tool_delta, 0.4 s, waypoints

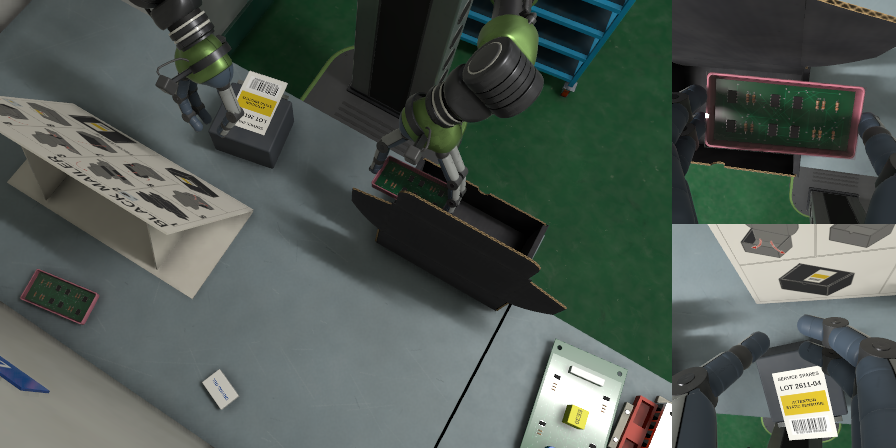R -187 828 446, -5 93 -37, -86 15 48, 22, tips 0 -20 145, 12 19 147, -12 19 146. L 131 834 348, -9 92 -39, -85 13 51, 116, tips 0 67 146, 12 -66 147, -12 -66 147. Base. Camera 1812, 1 95 32, 100 -1 0

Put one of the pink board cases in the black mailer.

R500500500500500500501t500500500i500500500m500500500 L460431574490495497485t500491502i500507502m500507502 B500500500
